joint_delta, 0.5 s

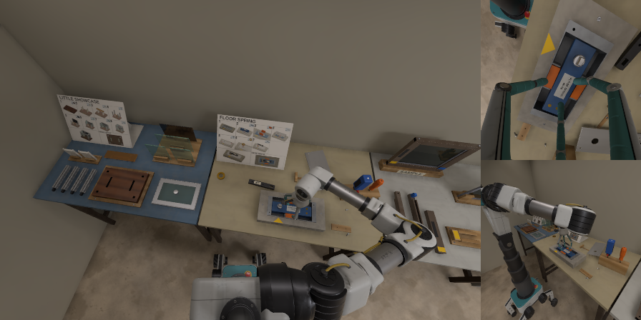R joints 50 69 -69 117 -112 83 -118, 374 -287 85, 1 -4 -100, 97 -26 2, 62, tips 0 -38 199, 32 18 199, -32 18 199. Torso joints 431. Base. Camera 48 -11 1159, 50 0 -87, -1 -100 -1

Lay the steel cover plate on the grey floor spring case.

R505561561456422430760564t500467500i530517500m470516500 B500500500
